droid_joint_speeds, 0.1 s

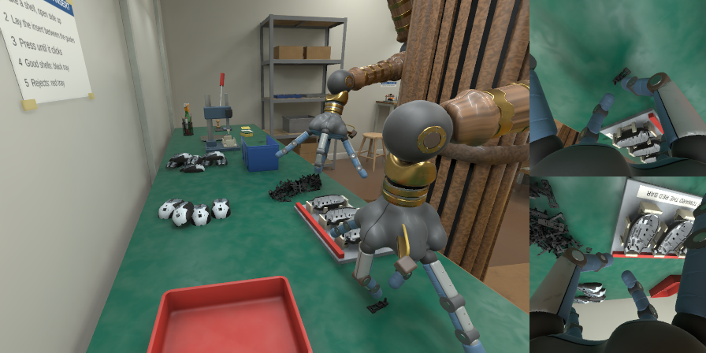R joints -10 -43 -9 123 2 -59 -41, 281 -93 130, 32 22 -92, 50 79 36, 26, tips 0 -23 178, 140 0 163, 0 23 178, -142 0 161. L joints -58 -34 42 102 28 -78 -156, 350 337 52, -6 -7 -100, 99 16 -7, 23, tips 0 22 179, 146 0 157, 0 -21 179, -146 0 157. Torso joints 628. Camera 651 644 401, -23 -91 -35, -97 25 -1

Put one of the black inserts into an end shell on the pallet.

[0.22, -0.09, 0.12, 0.09, 0.23, 0.04, 0.29, 0.88, 0.000, -0.023, 0.025, 0.021, 0.000, -0.021, 0.000, 0.044, 0.038, -0.020, 0.000, -0.020, 0.00, 0.00, 0.00, 0.00, 0.00, 0.00, 0.00, 0.88, 0.000, 0.000, 0.000, 0.000, 0.000, 0.000, 0.000, 0.000, 0.000, 0.000, 0.000, 0.000, 0.000]
